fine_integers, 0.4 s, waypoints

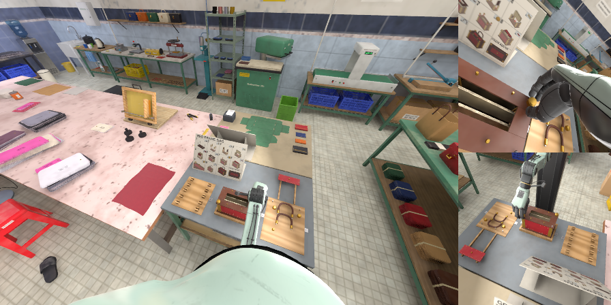R 584 64 156, 0 0 -100, 100 -2 0, 24, tips 19 34 149, 31 77 150, 8 77 150, -13 48 79. Base. Head 23 46. Camera 104 31 1011, 64 27 -72, 39 -92 0
58419,6410,15560,22380,21974,10,2403,1943,3397,14917,3051,7742,14995,807,7678,14998,-1326,4841,7925,0,0,0,4011,7985

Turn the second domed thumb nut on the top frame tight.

58459,6482,15550,23672,20580,22,301,2038,4745,14583,3014,7154,14866,810,7098,14780,-1326,4841,7725,-2,-1,-1,4005,7985
